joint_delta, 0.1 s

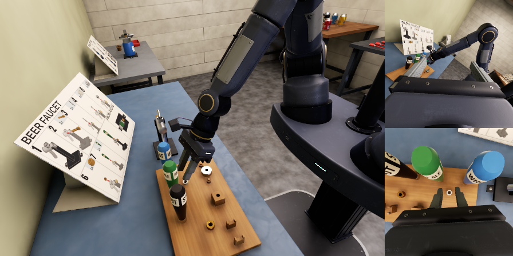R joints -45 57 -41 108 84 9 109, 536 -76 865, 47 8 -88, 17 -99 0, 31. L joints -31 -9 -69 119 54 91 81, 321 233 1191, 32 -95 -7, -84 -31 44, 110. Torso joints 531. Base. Camera 610 324 1320, -21 -78 -59, -95 31 -7

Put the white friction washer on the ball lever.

R522498529498539479451500 L500500500500500500500500 B500500500
